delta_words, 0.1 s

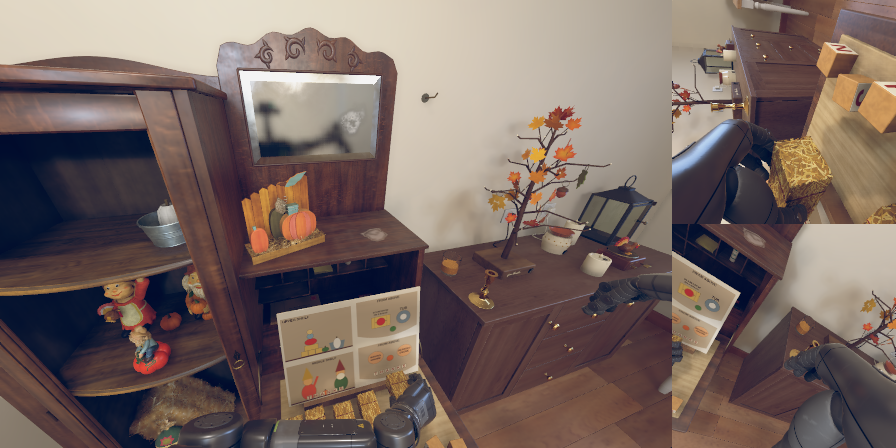R 416 281 203, 0 100 0, -7 0 100, 96, tips 15 -12 123, 21 106 124, 4 106 125, -13 107 122, -28 104 102. L 173 653 316, -15 72 68, -98 1 -22, 45, tips 15 -17 125, 21 -78 125, 4 -78 125, -13 -73 122, -27 -74 109. Base. Camera 768, 0 45 90, 100 0 0

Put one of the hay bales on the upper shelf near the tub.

R left 1 tipaway 0 L left 30 up 43 tipnear 3 cw 1 tipright 3 close 15t500486498i500508499m500505499r500501500l500500500 B500500500
